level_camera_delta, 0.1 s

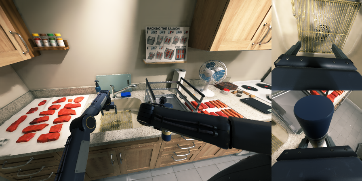R 171 413 324, 57 72 39, 74 -26 -62, 53. L -245 635 604, 2 100 1, 99 -2 14, 110. Base. Head -8 32. Camera 808, 0 53 85, 100 0 0

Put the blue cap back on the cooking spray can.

R558500497505520505490 L500516499500500502500 B500500500
